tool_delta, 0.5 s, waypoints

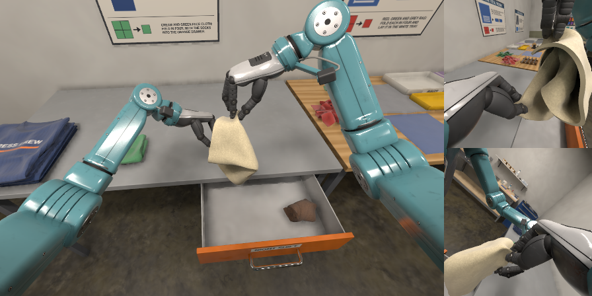R 29 253 360, -26 97 -2, -96 -26 -6, 0, tips 22 33 125, 22 50 126, 5 44 124. L -19 394 392, 47 77 -44, -69 0 -73, 0, tips 16 -37 125, 21 -50 126, 4 -45 125. Base. Head -6 46. Camera 1406, 0 72 70, 100 0 0

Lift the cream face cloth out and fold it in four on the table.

R492491498500498509500t499541479i495472484m500491494 L473522482t504459477i497527485m502512492 B500501500 E500500
